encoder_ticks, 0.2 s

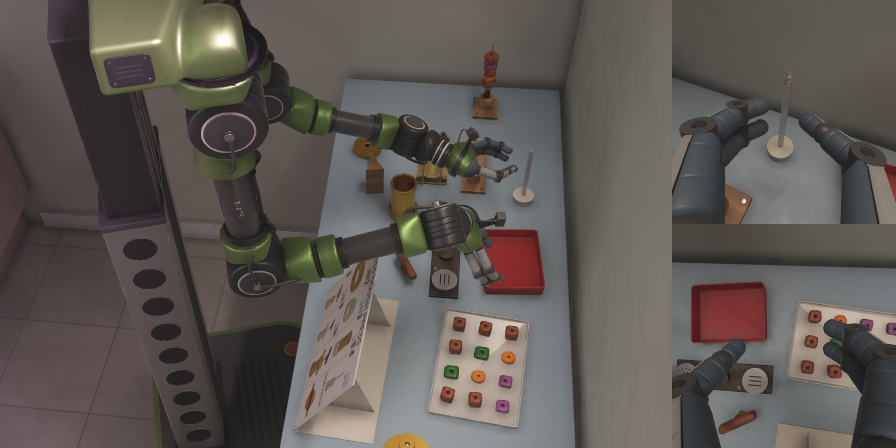R joints 2 -5 105 -141 70 -97, 552 -181 944, 49 -8 -87, -17 -99 0, 74, tips 0 -46 145, 12 45 147, -12 45 146. L joints -6 8 61 100 -33 -10, 687 115 900, 96 3 -28, 3 -100 0, 28, tips 0 23 146, 12 -22 146, -12 -22 146. Torso joints 750. Base. Camera 89 -1247 2409, 9 64 -76, 98 -18 -3
2068,1991,3244,439,2842,948,74,0,-46,145,12,45,147,-12,45,146,1980,2134,2740,3190,1668,1937,28,0,23,146,12,-22,146,-12,-22,146,750,0,0,2048

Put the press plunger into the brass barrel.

2067,1990,3245,438,2841,950,74,0,-46,145,12,45,147,-12,46,146,1972,2139,2731,3191,1676,1940,28,0,23,146,12,-22,147,-12,-22,147,750,0,0,2048
